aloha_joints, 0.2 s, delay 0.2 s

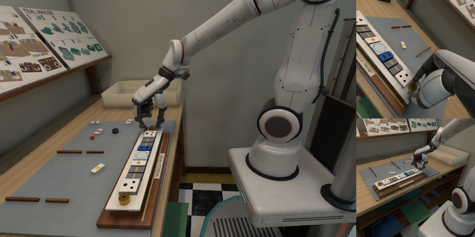R joints 32 -11 130 29 48 -87, 484 -129 83, 1 0 -100, 97 26 1, 14, tips 21 41 176, 22 92 178, 9 62 102, -14 57 92, -30 55 83. Torso joints 362. Base. Camera 371 519 429, 1 -90 -45, -100 2 -6
[0.553, -0.185, 2.261, 0.509, 0.844, -1.513, 0.11, 0.021, 0.041, 0.176, 0.022, 0.092, 0.178, 0.009, 0.062, 0.102, -0.014, 0.057, 0.092, -0.030, 0.055, 0.083, 0.362, 0.000, 0.000, 0.000]

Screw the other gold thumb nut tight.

[0.553, -0.185, 2.261, 0.508, 0.844, -1.511, 0.04, 0.022, 0.048, 0.176, 0.022, 0.086, 0.178, 0.009, 0.062, 0.105, -0.014, 0.057, 0.094, -0.030, 0.056, 0.085, 0.362, 0.000, 0.000, 0.000]
